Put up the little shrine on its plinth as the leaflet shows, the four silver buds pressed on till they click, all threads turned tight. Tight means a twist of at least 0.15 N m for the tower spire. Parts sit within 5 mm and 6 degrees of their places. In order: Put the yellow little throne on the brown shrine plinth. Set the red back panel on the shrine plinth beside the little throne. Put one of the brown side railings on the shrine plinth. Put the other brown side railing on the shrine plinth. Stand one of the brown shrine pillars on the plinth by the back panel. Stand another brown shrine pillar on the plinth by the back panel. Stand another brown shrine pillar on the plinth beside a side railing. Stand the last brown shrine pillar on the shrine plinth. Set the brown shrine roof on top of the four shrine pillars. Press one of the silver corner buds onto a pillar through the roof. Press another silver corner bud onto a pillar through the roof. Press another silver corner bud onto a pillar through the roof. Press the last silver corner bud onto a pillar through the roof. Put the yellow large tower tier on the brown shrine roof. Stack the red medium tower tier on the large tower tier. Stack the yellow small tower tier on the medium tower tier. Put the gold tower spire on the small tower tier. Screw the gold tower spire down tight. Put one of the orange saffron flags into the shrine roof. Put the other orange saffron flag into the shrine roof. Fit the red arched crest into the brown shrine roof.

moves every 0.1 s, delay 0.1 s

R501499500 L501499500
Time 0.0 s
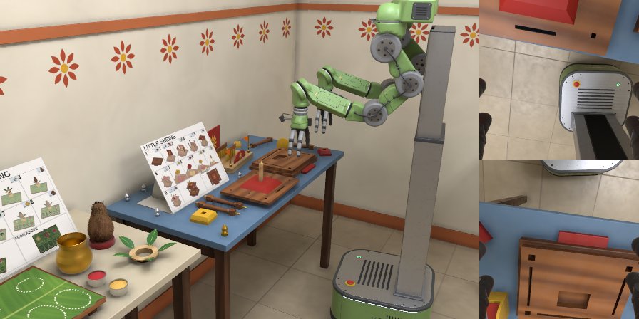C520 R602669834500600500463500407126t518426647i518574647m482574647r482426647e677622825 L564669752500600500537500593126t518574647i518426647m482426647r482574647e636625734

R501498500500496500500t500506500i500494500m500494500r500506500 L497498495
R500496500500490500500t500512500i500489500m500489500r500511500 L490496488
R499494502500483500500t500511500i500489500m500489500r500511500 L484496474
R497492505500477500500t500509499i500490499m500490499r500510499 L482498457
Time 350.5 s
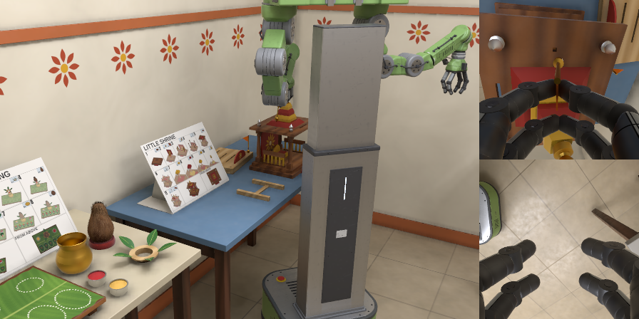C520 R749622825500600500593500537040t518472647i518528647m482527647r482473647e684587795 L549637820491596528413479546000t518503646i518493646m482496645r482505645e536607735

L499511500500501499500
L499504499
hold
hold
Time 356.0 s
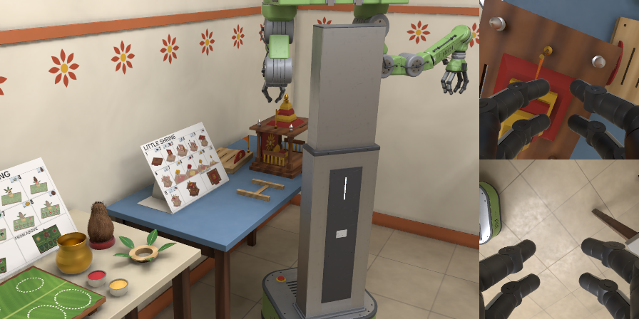C520 R749622825500600500593500537040t518472647i518528647m482527647r482473647e684587795 L539635833500600493401501515017t519516647i518484647m482484646r482516646e538593763

L464523525502473500500
L463527526502474501500
L464530525502475501500
L467530523503476501500
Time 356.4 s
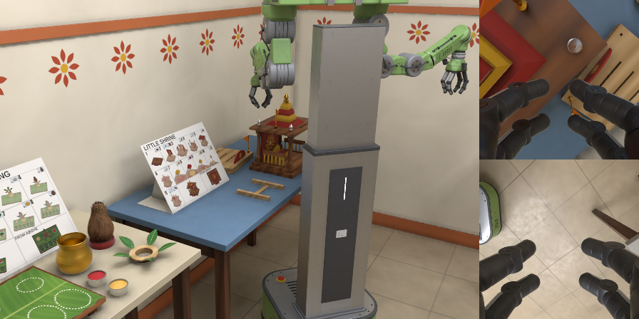C520 R749622825500600500593500537040t518472647i518528647m482527647r482473647e684587795 L523646844502600494403501475017t519516647i518484647m482484646r482516646e533598772

L472527519503479502500
L479521514502484502500
L488513508502491501500
L495506502
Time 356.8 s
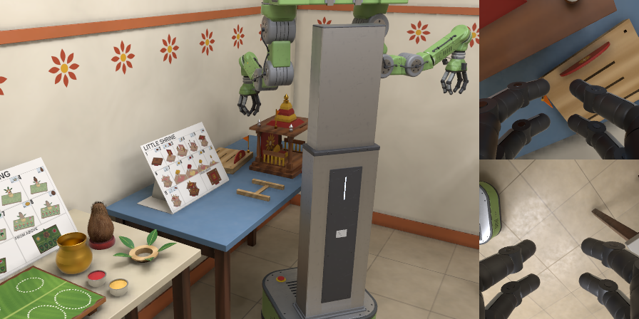C520 R749622825500600500593500537040t518472647i518528647m482527647r482473647e684587795 L511657853502600496416500446017t519516647i518484647m482484646r482516646e528601780

L499501499501499501500
hold
hold
B503497500
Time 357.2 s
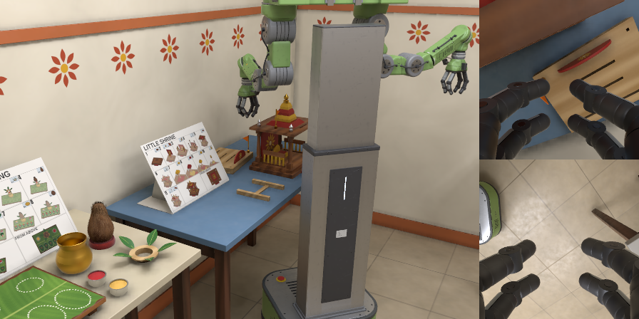C520 R749622825500600500593500537040t518472647i518528647m482527647r482473647e684587795 L510659854502600497418500443017t519516647i518484647m482484646r482516646e528602780

B512489499
B520481499
B522479499
B516485499
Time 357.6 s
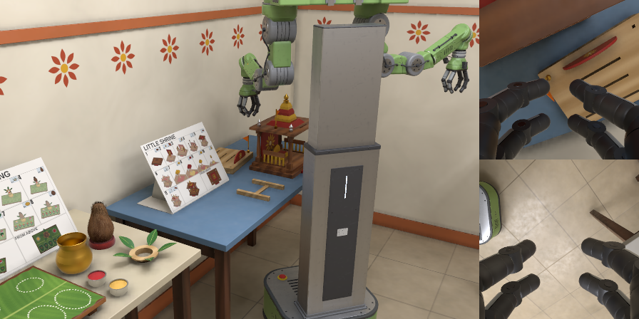C520 R751621829500600500593500537040t518472647i518528647m482527647r482473647e687587800 L512658858502600498417501443017t519516647i518484647m482484646r482516646e531602786

hold
hold
hold
hold
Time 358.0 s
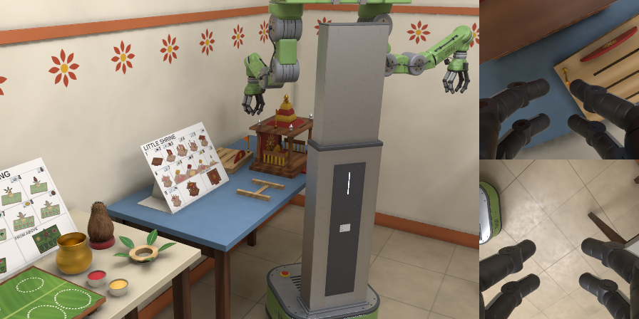C520 R756624838499600499593501537040t518472647i518528647m482527647r482473647e689587805 L517659867501600497417499444017t519516647i518484647m482484646r482516646e534602791

hold
hold
hold
hold
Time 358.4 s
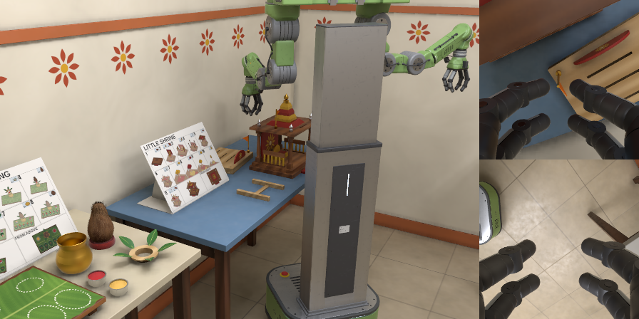C520 R754622834500600500593500537040t518472647i518528647m482527647r482473647e689587805 L515659863502600498417500444017t519516647i518484647m482484646r482516646e533602791

hold
hold
L493502498501495500500
L489508504501489500500
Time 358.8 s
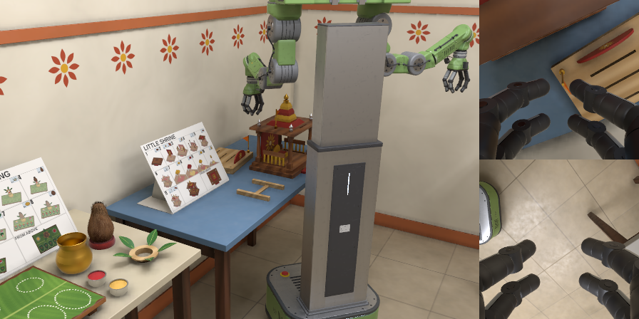C520 R755623836500600500593500537040t518472647i518528647m482527647r482473647e689587805 L516659865501600498417500444017t519516647i518484647m482484646r482516646e534602791

L486520509501482500500
L483532512501476501500
L480540511501474501500
L479542509502475501500
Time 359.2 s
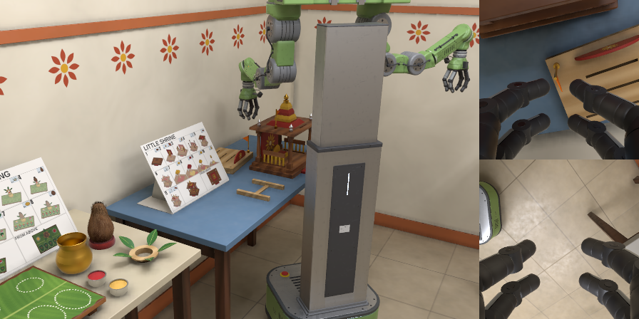C520 R755622835500600500593500537040t518472647i518528647m482527647r482473647e690587805 L510667868501600498434500425017t519516647i518484647m482484646r482516646e531602795

L484534504502480502500
L491523500502486501500
L497512499502492501500
hold
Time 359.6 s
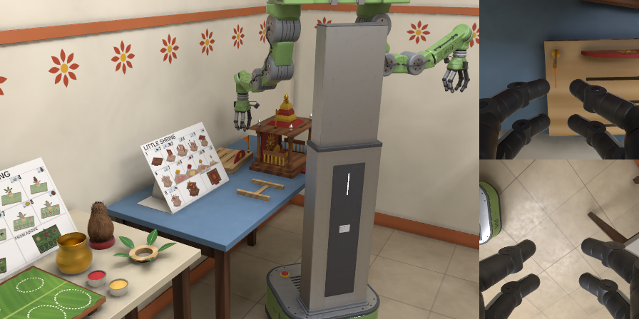C520 R755622835500600500593500537040t518472647i518528647m482527647r482473647e689587805 L504682871501600499460500408017t519516647i518484647m482484646r482517646e527604799

hold
hold
L500513501500500500500
L501527502
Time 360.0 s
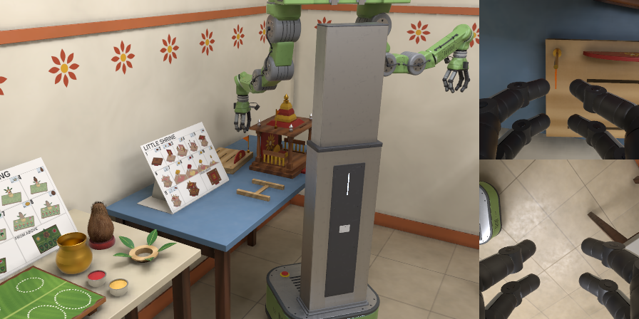C520 R755622835500600500593500537040t518472647i518528647m482527647r482473647e690587805 L504683871500600501462500407017t519516647i518484647m482484646r482517646e528605799

L501528501
L500520500500500500500
L500510499
L500503499
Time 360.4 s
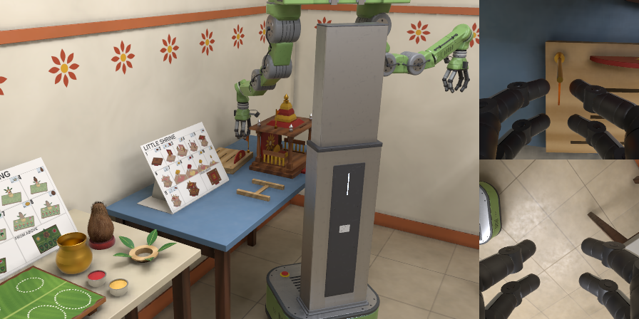C520 R755622835500600500593500537040t518472647i518528647m482527647r482473647e689587805 L504694872500600500462500407017t519516647i518484647m482484646r482517646e527605803

hold
hold
Lt500497500i500503500m500502500r500498500
Lt500495500i500505500m500505500r500496500
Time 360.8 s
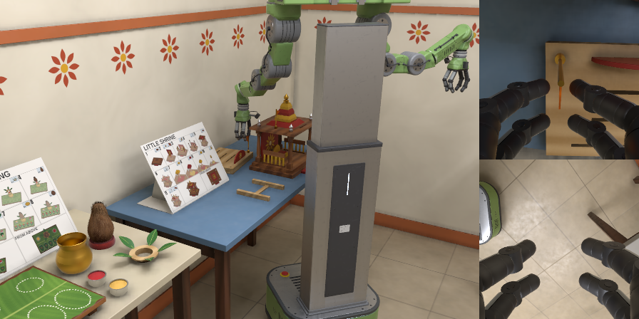C520 R755622835500600500593500537040t518472647i518528647m482527647r482473647e690587805 L504695872500600500462500407017t519516647i518484647m482484646r482517646e527605803

Lt500495500i500505500
Lt500495500i500505500m500505500r500496500
Lt500495500i500506500m500505500r500496500
Lt500495500i500506500m500505500r500496500
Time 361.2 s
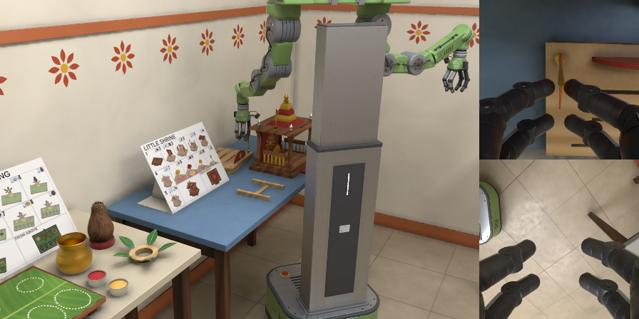C520 R755622835500600500593500537040t518472647i518528647m482527647r482473647e689587805 L504695872500600500462500407006t519511647i518489647m482489647r482513646e527605803

Lt500495500i500506500m500505500r500496500
Lt500499500i500501500m500504500r500496500
Li500501499m500503500r500495500
R499499499 Lt500497498i500504498m500502499r500499499
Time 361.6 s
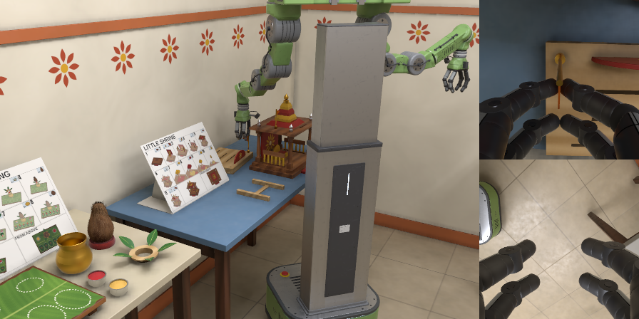C520 R755622835500600500593500537040t518472647i518528647m482527647r482473647e689587805 L504695872500600500462500407000t519507647i518492648m482494647r482508647e527605803

Lt500487494i500519491m500516492r500485492
Lt500477487i500532481m500529481r500472482
L500498499t500472482i500539472m500536473r500464475
L500492498r500465476
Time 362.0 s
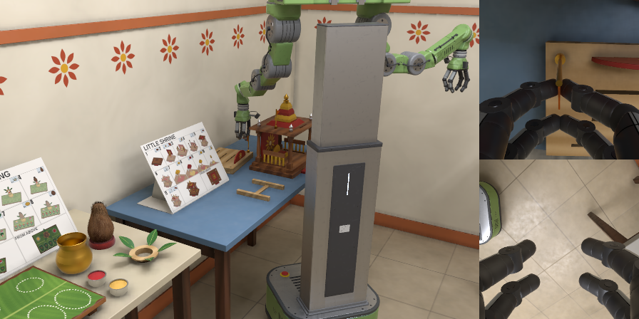C520 R755622835500600500593500537040t518472647i518528647m482527647r482473647e689587805 L504695872500600500462500407000t519505646i518494647m482496646r482506645e527605803

L499486498t500474483
L499484499m500535475
L499485499
L500490500
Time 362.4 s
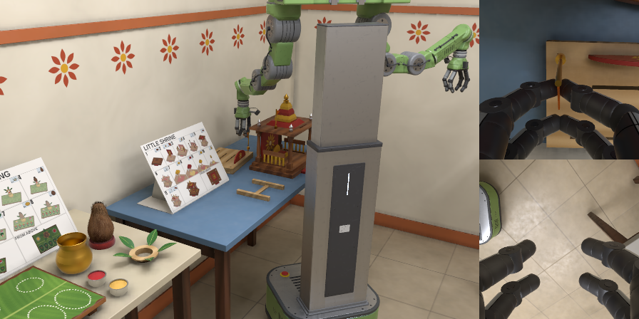C520 R755622835500600500593500537040t518472647i518528647m482527647r482473647e690587805 L504689872500600500462500407000t519505646i518494647m482496645r482506645e527605801

hold
L499499499
hold
L499497498501501500500
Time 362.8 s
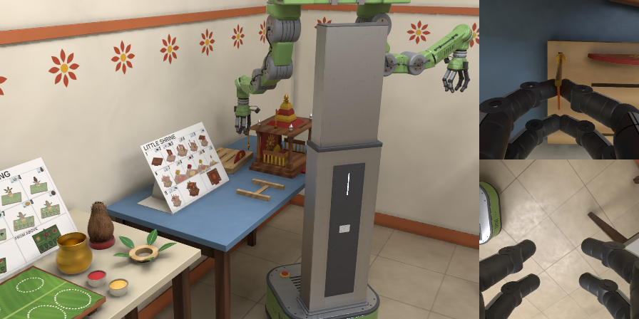C520 R755622835500600500593500537040t518472647i518528647m482527647r482473647e689587805 L504688872500600500462500407000t519505646i518494647m482496645r482506645e527605801

L500487498501506500500
L502474499502512500500
L506459500504519501500
L511448499504524501500
